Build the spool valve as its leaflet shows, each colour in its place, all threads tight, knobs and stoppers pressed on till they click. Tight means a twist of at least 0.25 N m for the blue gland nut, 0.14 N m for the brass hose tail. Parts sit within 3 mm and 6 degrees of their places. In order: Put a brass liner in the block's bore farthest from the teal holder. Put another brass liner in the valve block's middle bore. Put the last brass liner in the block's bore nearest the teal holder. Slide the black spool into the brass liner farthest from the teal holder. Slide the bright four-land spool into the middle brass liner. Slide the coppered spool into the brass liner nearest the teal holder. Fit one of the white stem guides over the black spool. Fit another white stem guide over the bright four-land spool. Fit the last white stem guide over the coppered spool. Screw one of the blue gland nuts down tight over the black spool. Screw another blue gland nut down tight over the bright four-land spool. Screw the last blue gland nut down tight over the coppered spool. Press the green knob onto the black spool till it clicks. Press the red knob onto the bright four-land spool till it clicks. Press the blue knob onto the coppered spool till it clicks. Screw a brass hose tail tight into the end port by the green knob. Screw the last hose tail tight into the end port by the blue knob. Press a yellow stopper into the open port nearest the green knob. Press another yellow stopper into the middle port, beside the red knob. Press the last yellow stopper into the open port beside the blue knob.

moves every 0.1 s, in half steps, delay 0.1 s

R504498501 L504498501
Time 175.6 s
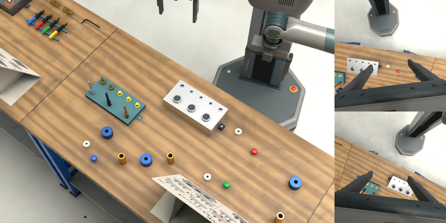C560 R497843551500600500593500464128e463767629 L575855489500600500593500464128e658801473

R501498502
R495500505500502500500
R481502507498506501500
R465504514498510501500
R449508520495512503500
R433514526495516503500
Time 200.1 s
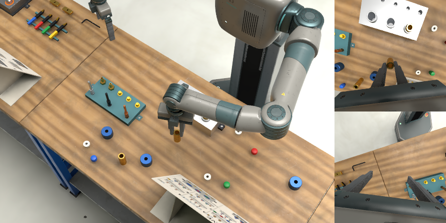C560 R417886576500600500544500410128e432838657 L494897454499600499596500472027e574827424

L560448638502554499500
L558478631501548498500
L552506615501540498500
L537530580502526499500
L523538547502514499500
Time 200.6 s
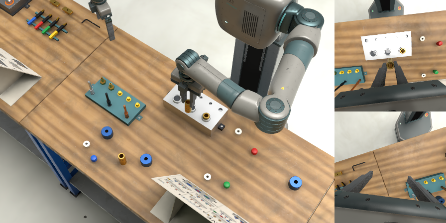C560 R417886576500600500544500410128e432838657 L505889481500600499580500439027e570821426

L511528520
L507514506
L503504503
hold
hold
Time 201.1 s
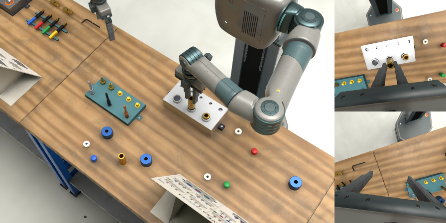C560 R417886576500600500544500410128e432838657 L508895487500600500576500435027e568825427

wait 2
L502498501
L504502501
L503506503
L503508503
L501508502
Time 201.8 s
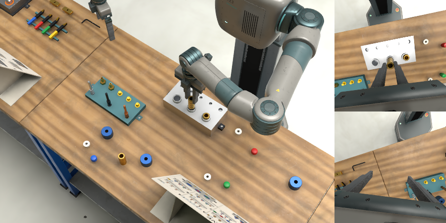C560 R417886576500600500544500410128e432838657 L508895487500600500576500435027e568826427

L502506501
L504506501
L504506501
L504506501
hold
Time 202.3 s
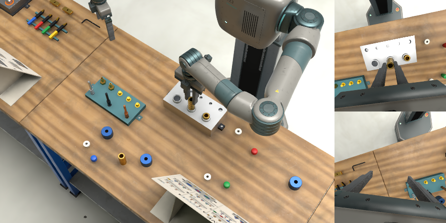C560 R417886576500600500544500410128e432838657 L508897487500600500576500435027e567827427

hold
hold
hold
L504512501
L504526501
L504544501
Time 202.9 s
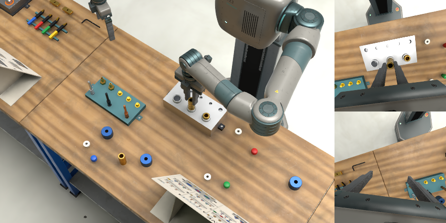C560 R417886576500600500544500410128e432838657 L508899487500600500576500435027e567828427

L502552501
L502550501
L502538501
L502520501
hold
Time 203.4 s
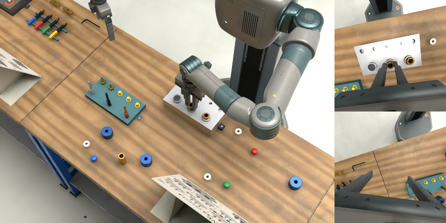C560 R417886576500600500544500410128e432838657 L508909487500600500576500435027e567835427

hold
hold
R504496493e492516483 L502498501499500502515
R507494483e487532472 L502498501499500502512
R507492473e480546457
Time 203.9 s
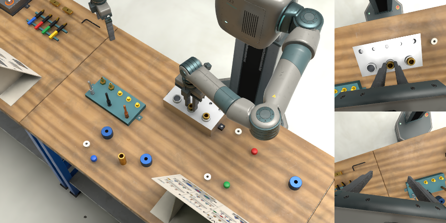C560 R417886576500600500544500410128e432839657 L508910487500600500576500435029e567835427

R509494459e474568435 L504492501
R513496435e465582406 L504480501
R517498412500498500492e459566390 L504468499
R519500391e456540377 L509460488
R522504378e458520371 L515456473
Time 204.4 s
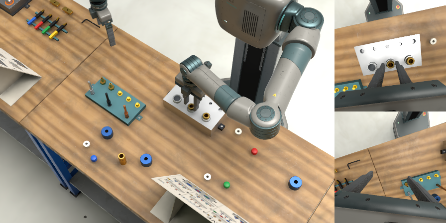C560 R419885565500600500544500410120e426851643 L508907487500600500576500435039e567833427

R523506367499498502487e462508364 L527448447500500500503
R526508358e466492365 L540440420500498500500
R527510352498498501486e471474368 L553432396502498501503
R528512348e475454367 L559428379
R528514348498498501487e482446373 L563434372500498500503
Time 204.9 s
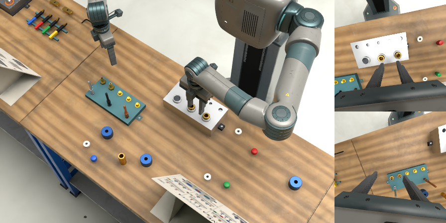C560 R423887537500600501546501411093e418852614 L513896475500600500576500435045e580826422

R526516350e489438371 L564442368500496500500
R523518351498498501487e499454363 L564462370
R523520351 L561488373
R524524349496498499487 L551514396498498499500e576510493
R524526347 L536530427e549514496
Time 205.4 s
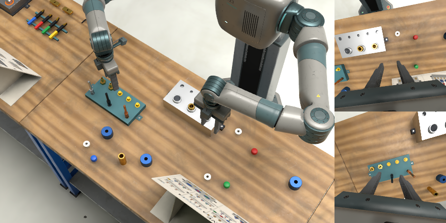C560 R427891505500600501547501412067e416842586 L525886447499600501577501437048e605822417

R524528349498498501494 L521530460e523516498
R525530351498498501500 L510520484
R525532351
R525534351
R525536351
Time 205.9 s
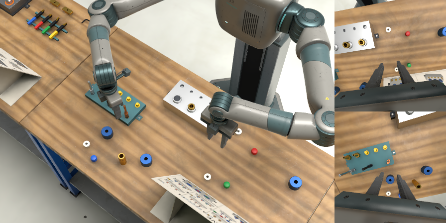C560 R431897472500600502548501412048e424843555 L530891437499600500578500437048e613824416

R525538353496498501500
R524538364
R519536381
R515536411
R511534445
